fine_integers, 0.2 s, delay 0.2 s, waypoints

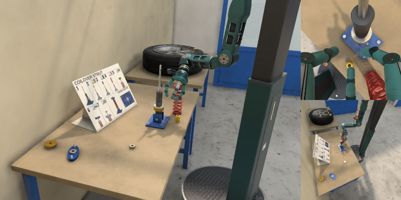R 326 157 861, 7 50 -86, 60 -71 -36, 50, tips 0 -36 153, 27 16 153, -28 16 153. Base. Camera -459 1283 1450, 59 -70 -41, -76 -65 2
32587,15657,86088,-25143,-8218,-3205,4998,0,-3616,15278,2749,1587,15280,-2768,1598,15280,0,0,0

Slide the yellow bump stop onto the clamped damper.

29917,13467,81027,-25711,-11235,-5692,2448,0,-2067,14868,1169,652,14687,-1081,659,14686,1,0,0
